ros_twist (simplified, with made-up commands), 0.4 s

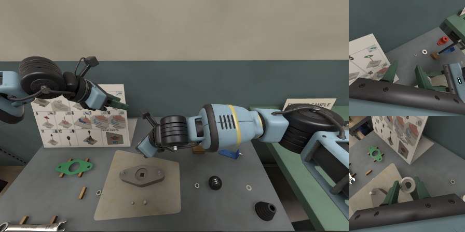R 454 118 910, 32 56 -76, 86 -51 -2, 40. L 546 193 1029, 47 -46 -75, -69 -72 0, 46. Base. Head 0 46. Camera 185 0 1334, 70 0 -72, 0 -100 0

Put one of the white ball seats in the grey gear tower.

right_twist: {linear: {x: -0.182, y: -0.007, z: 0.019}, angular: {x: -0.01, y: 0.01, z: 0.01}}
right_gripper: {position: 0.029}
left_twist: {linear: {x: -0.010, y: -0.217, z: -0.085}, angular: {x: 0.07, y: 0.02, z: -0.95}}
left_gripper: {position: 0.046}
cmd_vel: {linear: {x: 0.000, y: 0.000}, angular: {z: 0.000}}
head: {pan: 0.00, tilt: 0.00}
